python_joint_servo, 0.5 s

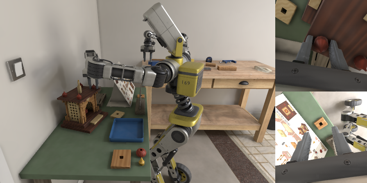R joints 143 62 -123 111 -63 97 127, 370 -294 308, 0 0 -100, -99 -12 0, 42. L joints 105 44 -99 88 -79 92 -19, 495 229 219, 0 0 -100, 88 47 0, 34. Torso joints 366. Base. Camera -297 997 633, 47 -79 -39, -86 -51 0
right.servo_j([2.493, 1.082, -2.146, 1.937, -1.105, 1.685, 2.209])
right.gripper.move(0.042)
left.servo_j([1.829, 0.760, -1.727, 1.530, -1.385, 1.604, -0.324])
left.gripper.move(0.034)
torso.move(0.366)
base.move(0.000, 0.000, 0.000)

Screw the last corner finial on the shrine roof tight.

right.servo_j([2.492, 1.082, -2.146, 1.938, -1.106, 1.684, 2.210])
left.servo_j([1.875, 0.752, -1.796, 1.529, -1.350, 1.571, 0.859])
